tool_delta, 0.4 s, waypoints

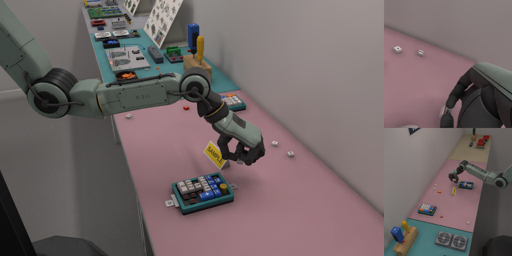R 131 550 677, 0 100 0, 98 0 -20, 4, tips 22 39 128, 25 70 131, 8 54 76, -14 51 68. Base. Camera 603, 0 54 84, 100 0 0

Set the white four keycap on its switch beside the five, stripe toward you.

R485476501503500447496t501505498i501494497m500499500r500499500 B500500500
